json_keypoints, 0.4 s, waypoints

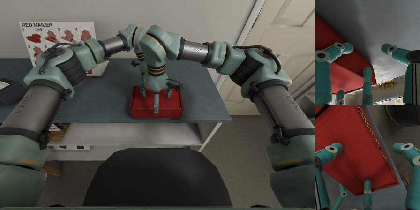R 463 5 889, 5 0 -100, -50 87 -3, 106, tips 0 -59 147, 51 29 146, -55 33 146. L 617 12 860, -1 -31 -95, 100 -1 -1, 60, tips 0 38 146, 33 -19 146, -32 -19 146. Base. Head 0 49. Camera 105 0 1267, 66 0 -75, 0 -100 0
{"right": {"points": [456.1, 4.6, 1009.0, 493.9, -49.6, 890.8, 431.5, 59.2, 887.6], "thumb": [0.0, -59.1, 146.7], "index": [51.0, 29.4, 146.4], "middle": [-55.5, 32.6, 146.4]}, "left": {"points": [618.1, 48.9, 974.1, 657.0, 11.4, 859.8, 577.0, 12.0, 860.3], "thumb": [0.0, 38.0, 146.1], "index": [33.1, -19.4, 146.2], "middle": [-32.5, -18.7, 146.4]}, "base": [0.0, 0.0, 0.000], "head": [0.001, 0.849]}

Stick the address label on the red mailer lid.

{"right": {"points": [456.3, 4.8, 1032.6, 493.4, -48.3, 914.4, 432.2, 58.3, 911.3], "thumb": [0.0, -58.6, 146.7], "index": [51.3, 29.7, 146.4], "middle": [-51.5, 29.6, 146.4]}, "left": {"points": [617.8, 49.1, 974.5, 656.7, 11.5, 860.2, 576.8, 12.2, 860.7], "index": [33.1, -19.3, 146.1], "middle": [-32.8, -18.9, 146.5]}, "base": [0.0, -0.1, 0.000]}
